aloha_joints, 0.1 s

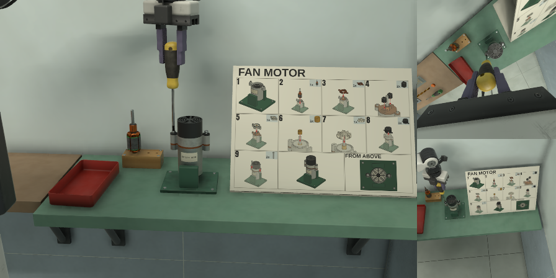R joints -13 114 84 83 66 98 -52, 699 -288 299, -1 0 -100, -35 -94 0, 33. Torso joints 626. Camera -285 -422 472, 94 5 -34, 6 -100 0
[-0.231, 1.996, 1.470, 1.454, 1.151, 1.715, -0.913, 0.30, 0.626]

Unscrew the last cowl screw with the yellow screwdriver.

[-0.232, 2.001, 1.480, 1.455, 1.146, 1.711, -1.441, 0.21, 0.626]
